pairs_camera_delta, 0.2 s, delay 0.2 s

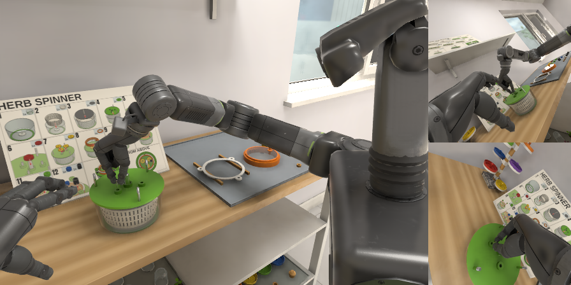R -227 83 643, -2 92 40, -96 -12 23, 0, tips 15 36 125, 17 52 126, 6 43 69, -10 41 61, -21 40 55. L -231 128 408, 10 29 95, -12 95 -27, 96, tips 15 12 123, 21 -106 124, 4 -106 125, -13 -107 122, -28 -104 102. Base. Camera 467, 2 -91 -40

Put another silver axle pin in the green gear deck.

R: position x=-2 y=+5 z=+2 rotation rx=+1.1 ry=-1.3 rz=+3.1 thumb thumb_x=+1 thumb_y=+7 thumb_z=-2 index index_x=+0 index_y=-6 index_z=-2 middle middle_x=+0 middle_y=+0 middle_z=+0 ring ring_x=+0 ring_y=+0 ring_z=+0 little little_x=+1 little_y=+0 little_z=+0 | L: position x=+0 y=+0 z=+0 | base forward=+0 left=+0 turn_left=+0.0
